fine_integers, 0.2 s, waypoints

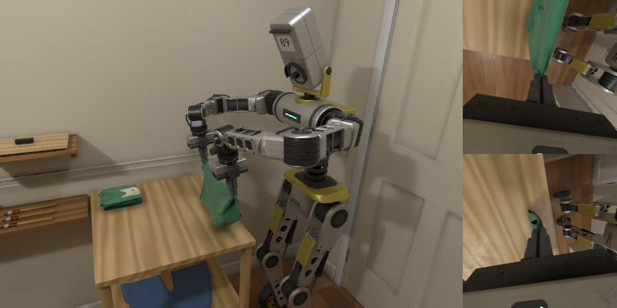R 383 -210 988, -16 -1 -99, -99 -2 16, 3. L 376 88 984, -16 0 -99, -99 -2 16, 3. Base. Camera 748 950 1488, -36 -86 -36, -93 38 2
38314,-20955,98801,21640,-21105,-1643,339,37584,8826,98409,21655,-21134,-1670,347,0,0,0

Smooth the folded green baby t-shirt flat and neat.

37487,-20793,99398,21538,-21010,-1775,0,36685,8914,99105,21582,-21036,-1846,124,-2,2,-2
